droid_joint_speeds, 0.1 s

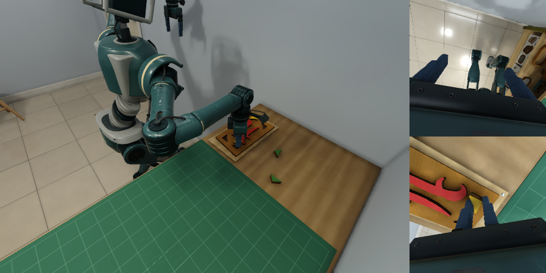R joints 89 130 -85 128 -93 91 48, 174 -529 49, 3 -10 -99, -76 -65 4, 19. L joints 143 40 -113 100 130 -97 54, 394 185 269, 0 0 -100, 0 -100 0, 110. Torso joints 259. Base. Camera -291 -803 578, 50 51 -70, 73 -68 4

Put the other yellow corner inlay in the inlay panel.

[-0.01, 0.01, -0.08, 0.00, -0.05, -0.08, 0.00, 0.85, 0.00, 0.00, 0.00, 0.00, 0.00, 0.00, 0.00, 0.00, 0.000, 0.000, 0.000, 0.00]
